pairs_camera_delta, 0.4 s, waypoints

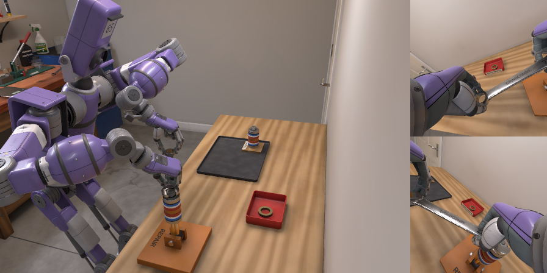R -100 147 994, 8 78 62, 99 -14 4, 0, tips 17 35 122, 18 48 122, 7 45 63, -10 44 56. L -120 46 1140, 10 91 41, -99 13 -5, 25, tips 15 -26 124, 23 -66 125, 6 -64 125, -10 -43 55. Base. Camera 775, -4 -89 -45

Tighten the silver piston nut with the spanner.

R: position x=+17 y=+0 z=-3 rotation rx=+1.1 ry=+15.1 rz=+7.8 thumb thumb_x=+3 thumb_y=+20 thumb_z=-7 index index_x=+3 index_y=-16 index_z=-8 middle middle_x=+0 middle_y=-1 middle_z=+0 ring ring_x=+0 ring_y=+0 ring_z=+0 | L: position x=+69 y=+0 z=-6 rotation rx=+0.4 ry=+15.9 rz=+7.8 grip=-15 thumb thumb_x=-3 thumb_y=-27 thumb_z=-9 index index_x=-2 index_y=+18 index_z=-7 middle middle_x=+0 middle_y=+10 middle_z=-4 ring ring_x=+0 ring_y=+0 ring_z=+0 | base forward=+0 left=+0 turn_left=+0.0
